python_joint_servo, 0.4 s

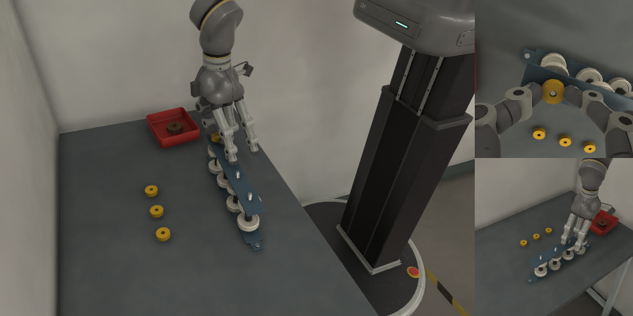R joints 21 49 18 118 -51 22 -79, 506 -39 122, 0 0 -100, -30 95 0, 22, tips 0 -25 175, 30 102 173, 0 21 178, -30 99 174. Torso joints 951. Base. Camera 725 641 629, -29 -72 -63, -94 35 2
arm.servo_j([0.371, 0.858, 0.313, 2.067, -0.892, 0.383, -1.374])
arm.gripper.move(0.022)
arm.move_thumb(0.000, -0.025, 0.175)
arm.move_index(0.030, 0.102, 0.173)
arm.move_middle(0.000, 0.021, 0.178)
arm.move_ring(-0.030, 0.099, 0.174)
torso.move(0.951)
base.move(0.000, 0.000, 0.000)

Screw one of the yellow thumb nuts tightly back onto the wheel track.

arm.servo_j([0.241, 0.837, 0.171, 2.063, -0.562, 0.321, -0.744])
arm.gripper.move(0.008)
arm.move_thumb(0.000, -0.013, 0.172)
arm.move_index(0.030, 0.096, 0.176)
arm.move_middle(0.000, 0.004, 0.172)
arm.move_ring(-0.030, 0.095, 0.176)
base.move(0.000, 0.000, 0.001)
